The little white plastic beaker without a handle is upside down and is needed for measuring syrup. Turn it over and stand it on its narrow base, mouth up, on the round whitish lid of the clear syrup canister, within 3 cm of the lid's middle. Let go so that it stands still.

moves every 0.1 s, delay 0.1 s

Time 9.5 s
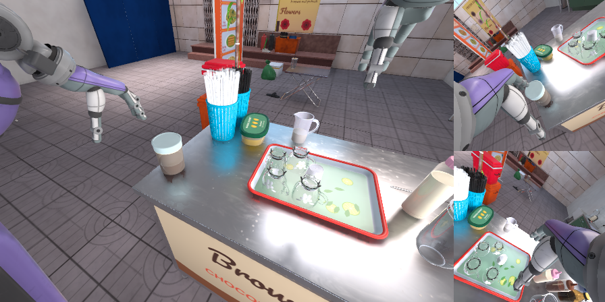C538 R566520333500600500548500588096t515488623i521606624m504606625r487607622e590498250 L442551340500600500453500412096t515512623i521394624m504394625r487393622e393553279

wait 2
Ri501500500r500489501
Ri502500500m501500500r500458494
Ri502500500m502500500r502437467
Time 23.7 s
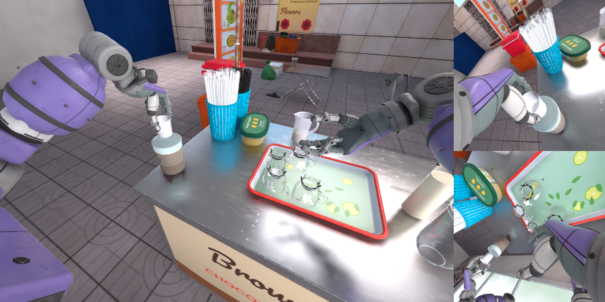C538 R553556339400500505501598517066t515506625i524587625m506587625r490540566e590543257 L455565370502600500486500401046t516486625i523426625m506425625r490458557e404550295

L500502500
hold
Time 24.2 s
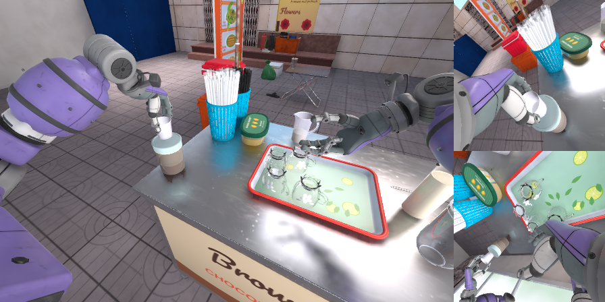C538 R553556339400500505501598517066t515506625i524587625m506587625r490540566e590543257 L455566370500600500486500401046t516486625i523426625m506425625r490458557e404550296

L500508500499500501500
L500509500499500501500
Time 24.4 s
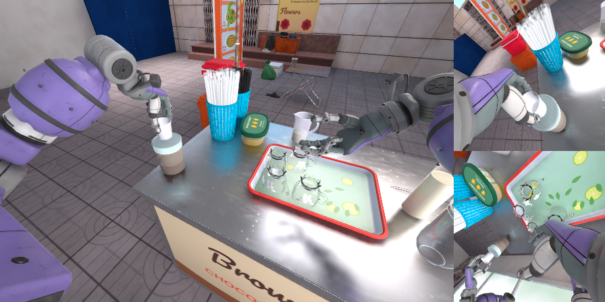C538 R553556339400500505501598517066t515506625i524587625m506587625r490540566e590543257 L455567370500600500486500401046t516486625i523426625m506425625r490458557e404550296

L500508500
L500506500
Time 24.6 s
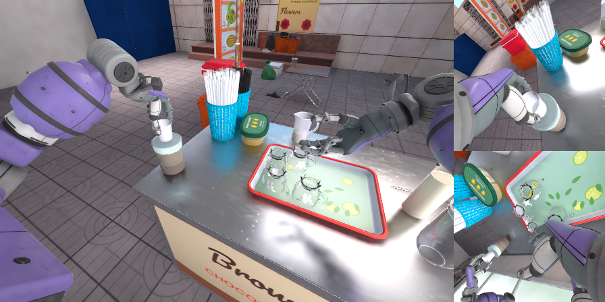C538 R553556339400500505501598517066t515506625i524587625m506587625r490540566e590543257 L455569370499600499486499401046t516486625i523426625m506425625r490458557e405551296

hold
hold
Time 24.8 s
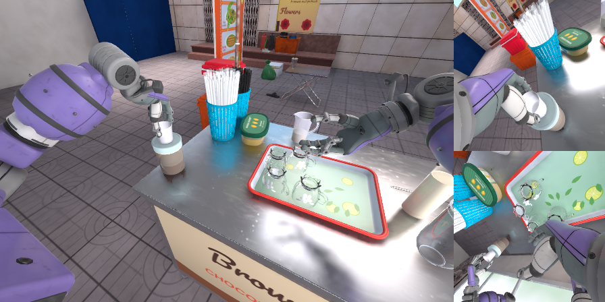C538 R553556339400500505501598517066t515506625i524587625m506587625r490540566e590543257 L455570370499600498486498401046t516486625i523426625m506425625r490458557e404551295

Lt500494499i500503499m500503499
Lt500498500i500501500m500501500
Lt500501500i500499500m500499500
Lt500501500i500498500
Lt500502500i500498500m500498500
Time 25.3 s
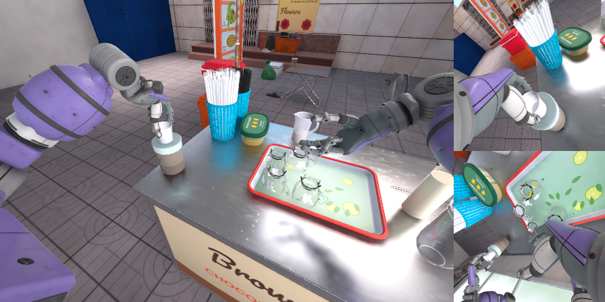C538 R553556339400500505501598517066t515506625i524587625m506587625r490540566e590543257 L455570370499600499486498401049t515488625i524424625m506424626r490458557e404551295

Lt500502500i500497500m500497500
Lt500505500i500493500m500493500r500500501
Lt500509500i500488500m500488500r500501505
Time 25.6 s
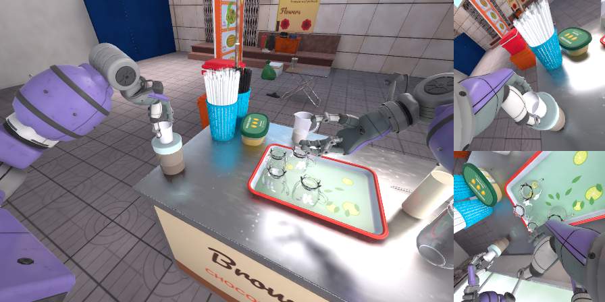C538 R553556339400500505501598517066t515506625i524587625m506587625r490540566e590543257 L455571370499600499486498401051t515489625i524423625m506423626r490458557e404551295

Lt500510500i500487500m500487500r500502506
Lt500506500r500501506
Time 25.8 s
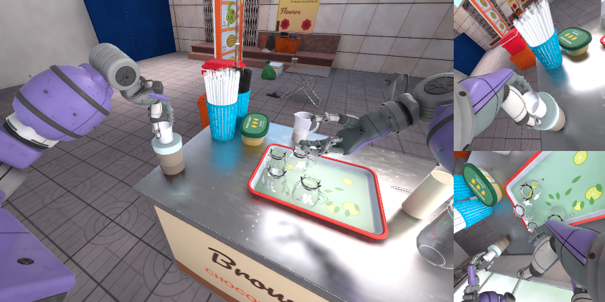C538 R553556339400500505501598517066t515506625i524587625m506587625r490540566e590543257 L455571370499600499486498401061t515493625i524417625m506417626r490458559e404551295

Lr500500504
Lr500500503
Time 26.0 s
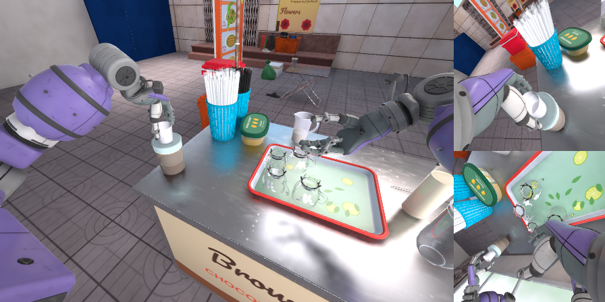C538 R553556339400500505501598517066t515506625i524587625m506587625r490540566e590543257 L455571370499600499486498401075t515499625i524409625m506409626r490460563e404551295

L500499500
L500491501
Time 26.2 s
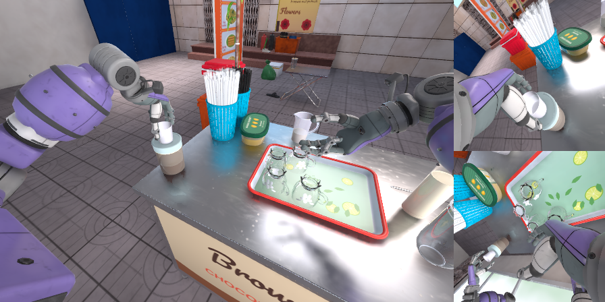C538 R553556339400500505501598517066t515506625i524587625m506587625r490540566e590543257 L455571370499600499486498401076t515499625i524408625m506408626r490460565e404551295

L499480502
L494467506
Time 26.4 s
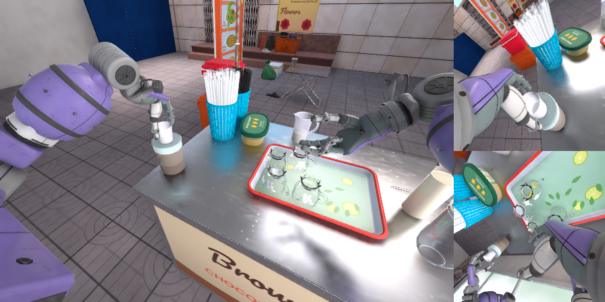C538 R553556339400500505501598517066t515506625i524587625m506587625r490540566e590543257 L455569370499600499486498401076t515499625i524408625m506408626r490460566e405551296

L489458511
L483460518
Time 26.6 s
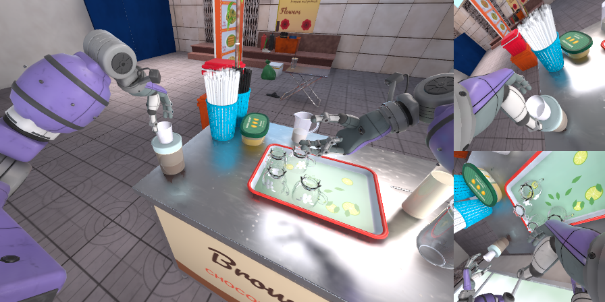C538 R553556339400500505501598517066t515506625i524587625m506587625r490540566e590543257 L454563371499600499486499401076t515499625i524408625m506408626r490460566e406549298

L479468523
L480479522
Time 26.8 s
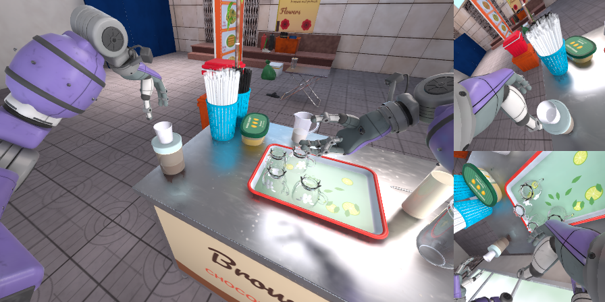C538 R553556339400500505501598517066t515506625i524587625m506587625r490540566e590543257 L450554374499600498486498401076t515499625i524408625m506408626r490460566e409547301

L484489516
L492496509
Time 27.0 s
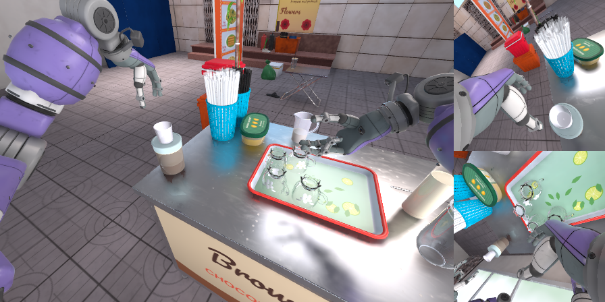C538 R553556339400500505501598517066t515506625i524587625m506587625r490540566e590543257 L446549379499600498486498401076t515499625i524408625m506408626r490460566e412544304

hold
L500500500
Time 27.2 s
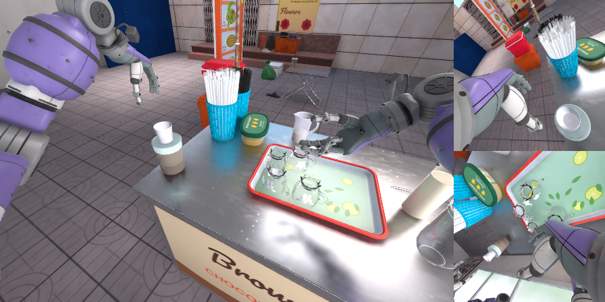C538 R553556339400500505501598517066t515506625i524587625m506587625r490540566e590543257 L444548381499600498486498401076t515499625i524408625m506408626r490460566e413544305

hold
hold
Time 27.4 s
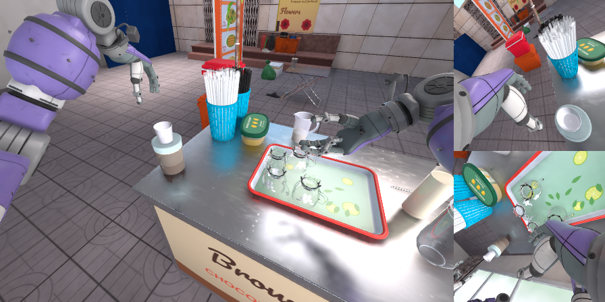C538 R553556339400500505501598517066t515506625i524587625m506587625r490540566e590543257 L444548381499600498486498401076t515499625i524408625m506408626r490460566e413544305

hold
hold
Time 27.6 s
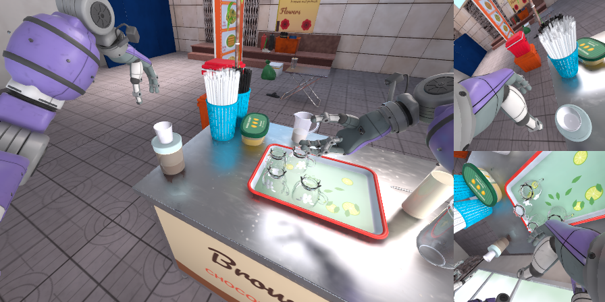C538 R553556339400500505501598517066t515506625i524587625m506587625r490540566e590543257 L444548381499600499486498401076t515499625i524408625m506408626r490460566e413544305

hold
hold
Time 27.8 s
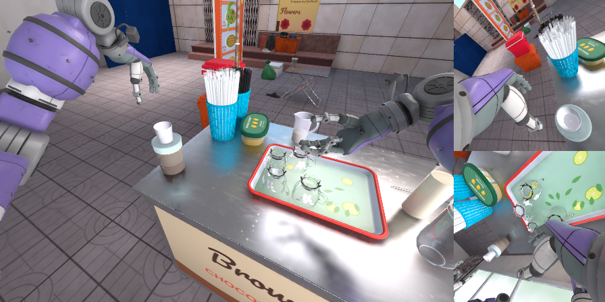C538 R553556339400500505501598517066t515506625i524587625m506587625r490540566e590543257 L444548381499600499486498401076t515499625i524408625m506408626r490460566e413544305

hold
hold
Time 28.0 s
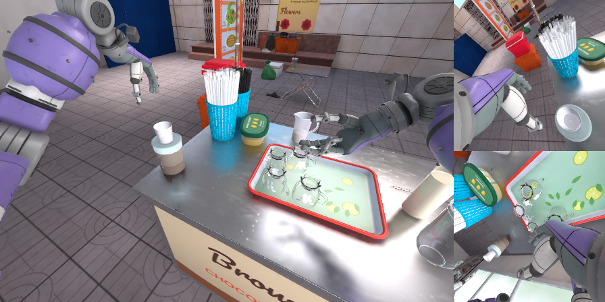C538 R553556339400500505501598517066t515506625i524587625m506587625r490540566e590543257 L444548381499600499486498401076t515499625i524408625m506408626r490460566e413544305

hold
hold
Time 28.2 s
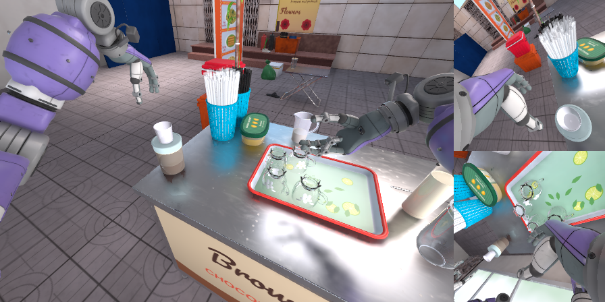C538 R553556339400500505501598517066t515506625i524587625m506587625r490540566e590543257 L444548381499600499486498401076t515499625i524408625m506408626r490460566e413544305

done
